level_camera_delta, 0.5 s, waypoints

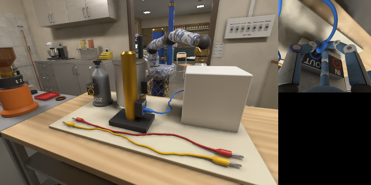R 307 246 657, -6 98 -18, 95 0 -30, 15, tips 0 -20 146, 13 7 145, -10 6 144. Base. Camera 1114, -1 34 94, 100 4 0

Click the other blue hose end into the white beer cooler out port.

R497500496499500500485t500524488i477488484m519488484 B500500499
